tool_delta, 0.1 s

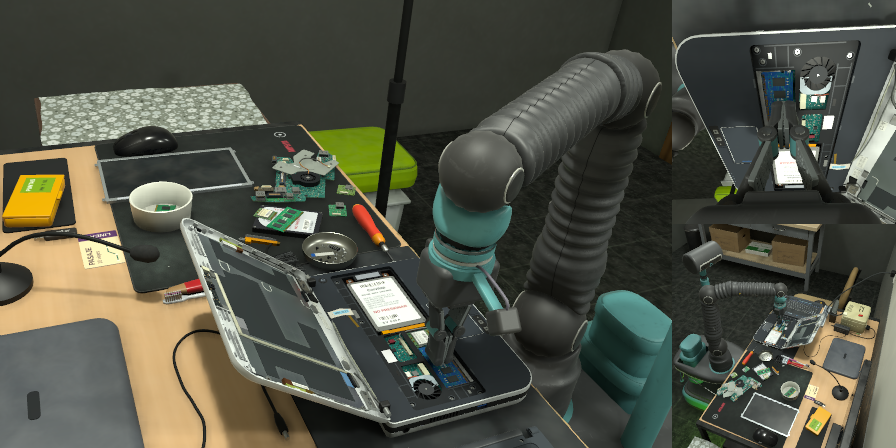R 163 532 594, -1 100 2, -93 0 -37, 0. Camera 575, 4 53 85, 100 -8 0

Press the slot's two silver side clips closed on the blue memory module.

R472500500500500500501
